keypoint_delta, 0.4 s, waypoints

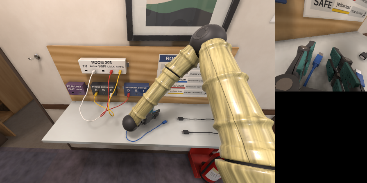R 113 543 516, 65 34 68, 72 0 -69, 37. Head -7 36. Camera 572, 0 59 81, 100 0 0

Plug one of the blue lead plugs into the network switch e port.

R501499501525503473472502524
